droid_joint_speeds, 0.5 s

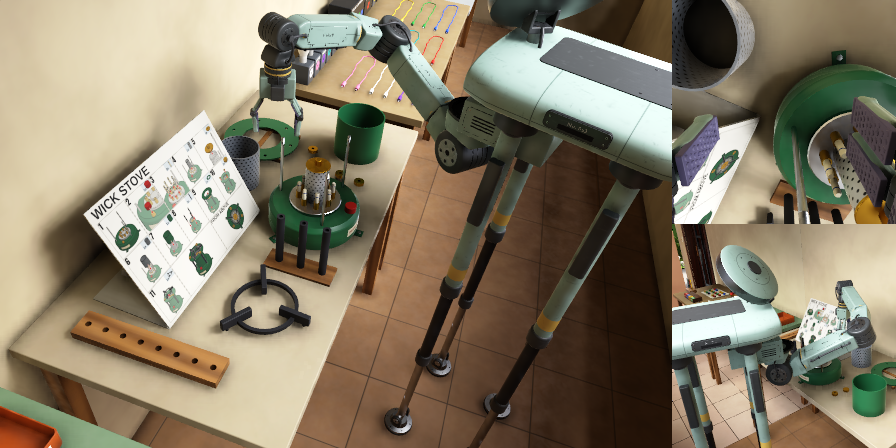R joints 23 111 -74 98 -66 102 129, 632 239 216, -1 0 -100, -75 -66 1, 89. Torso joints 617. Base. Camera -123 1125 959, 39 -63 -67, -80 -60 10

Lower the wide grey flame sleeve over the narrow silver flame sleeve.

[-0.28, -0.18, -0.27, -0.55, -0.30, -0.07, -0.37, 0.00, 0.002, 0.000, 0.000, 0.000]
